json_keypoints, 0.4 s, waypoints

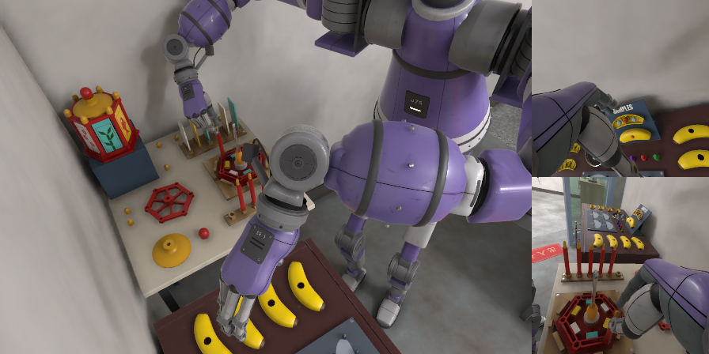R 244 -460 946, -21 27 -94, 79 61 0, 10, tips 15 29 124, 15 64 126, 7 44 67, -10 41 59. L 605 -7 1113, 0 0 -100, -100 0 0, 96, tips 15 12 123, 21 -106 124, 4 -106 125, -13 -107 122. Base. Camera 759 192 1632, -48 -46 -75, -61 79 -8
{"right": {"points": [269.3, -492.9, 1059.0, 232.5, -469.2, 946.3, 255.9, -451.0, 946.4], "thumb": [15.0, 29.1, 124.3], "index": [15.4, 63.6, 125.6], "middle": [6.9, 43.8, 66.6], "ring": [-10.1, 41.4, 59.3]}, "left": {"points": [604.9, -7.1, 1233.4, 546.8, -7.1, 1113.4, 662.8, -7.0, 1113.4], "thumb": [15.0, 12.0, 123.1], "index": [21.1, -105.7, 124.2], "middle": [3.9, -106.2, 125.3], "ring": [-12.6, -106.9, 121.5]}, "base": [0.0, 0.0, 0.000]}

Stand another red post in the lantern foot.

{"right": {"points": [301.1, -445.5, 1103.2, 263.2, -424.9, 990.2, 284.9, -405.2, 990.4], "thumb": [15.1, 28.5, 124.3], "index": [15.1, 64.4, 125.6], "middle": [6.9, 41.4, 70.9], "ring": [-10.1, 40.3, 64.8]}, "left": {"points": [605.1, -7.1, 1233.4, 547.0, -7.2, 1113.4, 663.0, -7.1, 1113.4]}}
